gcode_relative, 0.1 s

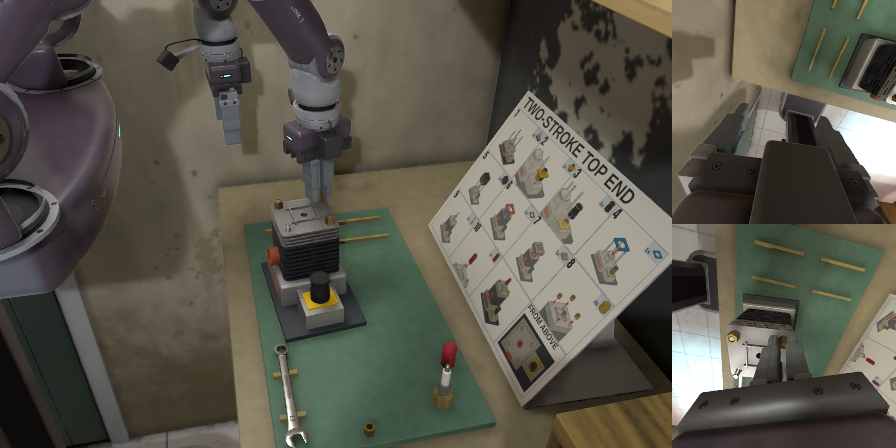R 430 91 173, 0 -1 -100, 92 38 -1, 12. L 301 267 220, 0 0 -100, 9 -100 0, 94. Base. Camera 291 -697 677, 17 80 -58, 98 -21 0

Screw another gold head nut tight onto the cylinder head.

T1 G91 G1 X-0.1 Y-0.1 Z0.0 A0.4 B-0.3 C0.4 S27.3
T2 G91 G1 X0.4 Y0.2 Z-0.2
